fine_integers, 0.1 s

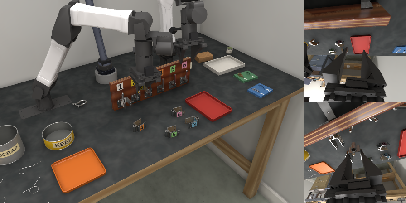R 309 10 114, 9 -4 -99, 17 98 -2, 29. L 294 230 156, 29 -9 -95, 28 96 -1, 44. Camera 1024 -395 645, -68 43 -59, 54 84 -1
30910,1017,11401,2624,30337,-436,2922,29360,22971,15633,3984,28066,-753,4409

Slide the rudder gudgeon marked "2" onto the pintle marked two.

30673,1034,11291,2624,30334,-430,1921,29370,22960,15644,3987,28059,-755,4409
